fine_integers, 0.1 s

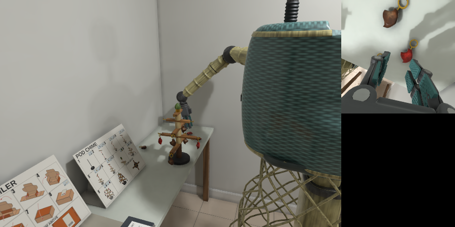R 686 -623 88, -24 6 -97, 20 -98 -11, 47. Base. Camera 49 1016 803, 41 -85 -33, -91 -42 -4
68604,-62318,8780,-30206,-3177,3624,4736,0,0,0

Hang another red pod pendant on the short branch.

69006,-63615,8191,-31109,-1579,4017,4736,-1,1,2
